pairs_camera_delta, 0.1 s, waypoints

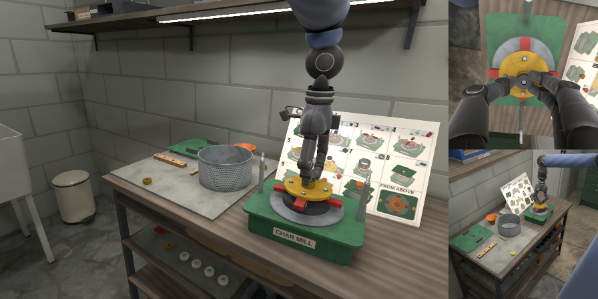R 212 60 623, 0 94 35, 52 -30 80, 20, tips 0 -23 176, 15 18 177, -15 20 178. Base. Camera 433, 1 -94 -35

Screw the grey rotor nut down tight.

position x=+0 y=-1 z=+0 rotation rx=-0.2 ry=+15.5 rz=+5.9 grip=-16 thumb thumb_x=+0 thumb_y=+21 thumb_z=-8 index index_x=+0 index_y=-15 index_z=-5 middle middle_x=+0 middle_y=-16 middle_z=-6 | base forward=+0 left=+0 turn_left=+0.0
